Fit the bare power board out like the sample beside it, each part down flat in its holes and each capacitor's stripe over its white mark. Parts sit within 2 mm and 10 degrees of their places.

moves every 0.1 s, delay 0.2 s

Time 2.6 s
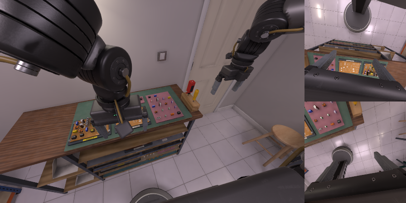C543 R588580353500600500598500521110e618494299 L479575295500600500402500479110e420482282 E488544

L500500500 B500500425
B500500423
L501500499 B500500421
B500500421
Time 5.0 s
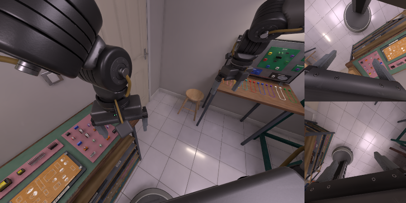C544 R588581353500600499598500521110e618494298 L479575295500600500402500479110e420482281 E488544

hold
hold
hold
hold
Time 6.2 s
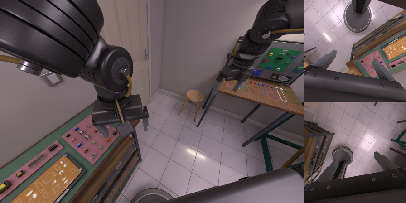C543 R593580349500600500599500517110e620494295 L482575296500600500402500483110e422482286 E490544

E626506
E642506
E646506
E639506
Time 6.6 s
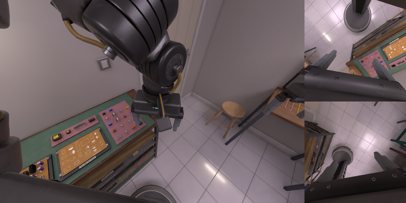C545 R641580283500600500593500462110e635493222 L519575296500600500407500538110e463482319 E522545

E619505
E589504
E554502
hold
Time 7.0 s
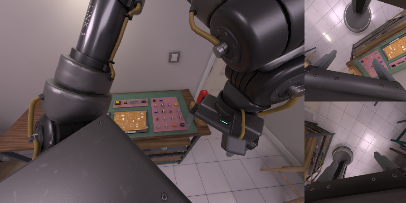C546 R648579210500600500563500423110e614493159 L547574280500600500436500577110e509481327 E551546

hold
hold
hold
hold
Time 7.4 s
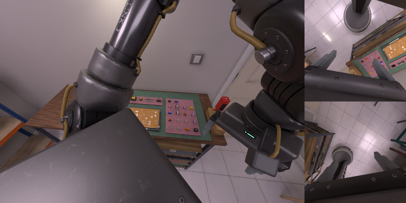C546 R647579202500600500559500419110e610493153 L550574277500600500441500581110e514481326 E554547

hold
L497505510500495500460
L494512523500488500460
L490519538500481500460
L487525550500475500460
L485530559500471500460e481521545
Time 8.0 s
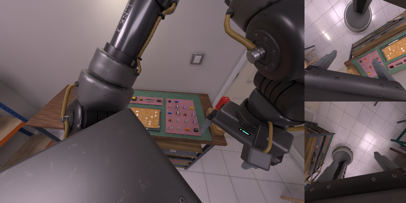C546 R647579202500600500559500419110e610493153 L548577283500600500433500574094e512484334 E554547

L483532564500468500460e476525547
L483533565500466500469e472528547
L483534565500466500500e470531545
L483534565501466500500
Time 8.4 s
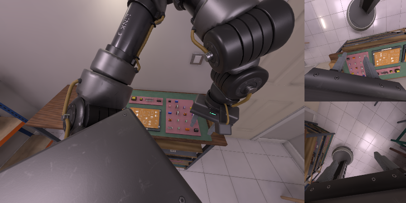C546 R647579202500600500559500419110e610493153 L542589306500600500409500541036e504494351 E554547

L483534566501467500500
L483534566501467500500
L484534565501467500500
L484534565501466500500e463542528
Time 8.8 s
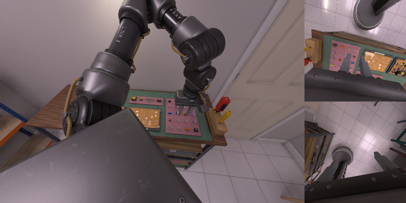C546 R647580202500600500559500419110e610493153 L535605335500600499400500490027e490508368 E554547

L484535565501466500500
L484535565501467500500
L484535565501467500500
L485535566501467499500e472537512
